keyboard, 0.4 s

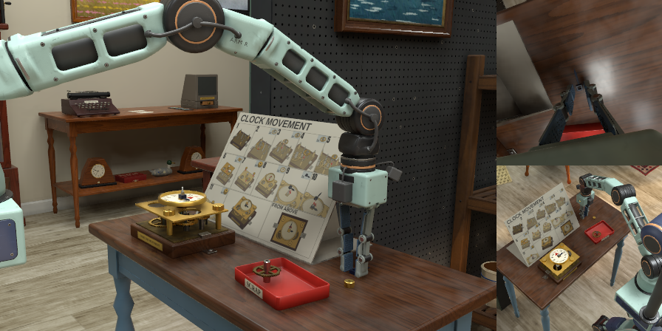R 204 373 953, 1 100 1, 62 0 -79, 24. Base. Camera 395, 0 19 98, 100 -1 0

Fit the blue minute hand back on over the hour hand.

> f1 x15
